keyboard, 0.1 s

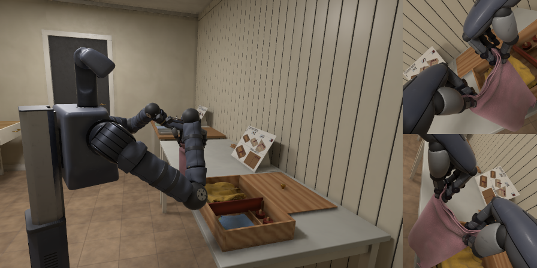R -20 303 1096, 4 98 21, 22 -21 95, 0, tips 14 40 123, 21 49 125, 4 49 126, -12 47 122, -28 49 109. L -88 303 1160, 20 98 5, -94 21 -26, 0, tips 12 -43 125, 21 -53 127, 3 -53 128, -13 -47 121, -28 -49 109. Base. Camera 605, 1 21 98, 100 -4 0

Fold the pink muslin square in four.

B -5 0 -3.2
